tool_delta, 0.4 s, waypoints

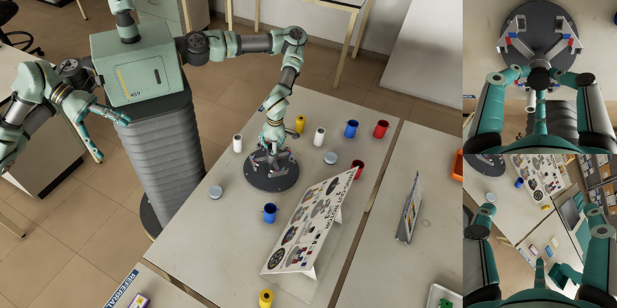R -350 637 610, 73 63 -26, -9 -29 -95, 142, tips 0 -82 147, 71 41 147, -71 41 147. L 125 1004 843, 0 100 0, 0 0 -100, 34, tips 0 24 146, 23 -11 146, -22 -11 146. Base. Camera 1159, -3 78 63, 100 4 0

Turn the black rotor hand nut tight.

R500499499 L500497500500500560507t500504500i503497500m496498500 B500500500
